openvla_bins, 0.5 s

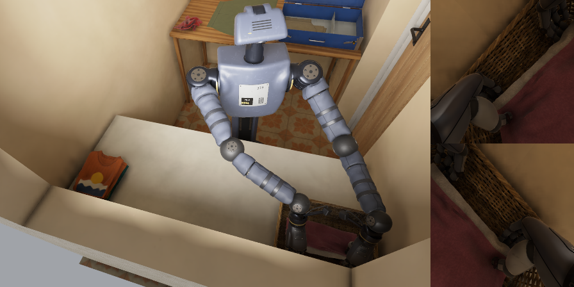R 322 403 1008, 6 52 85, -3 85 -52, 28, tips 15 23 124, 21 67 125, 4 66 125, -12 67 122, -27 69 109. L 502 438 972, 8 52 85, 48 -77 42, 26, tips 14 -26 124, 21 -67 125, 4 -67 125, -13 -67 121, -28 -69 109. Base. Camera 1110, -6 -56 -82

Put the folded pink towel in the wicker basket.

128 130 127 128 128 128 94 129 129 128 128 130 128 128 130 128 128 131 128 128 131 128 127 130 127 128 128 128 88 128 130 128 128 126 128 128 126 128 128 126 128 128 126 128 128 128 128
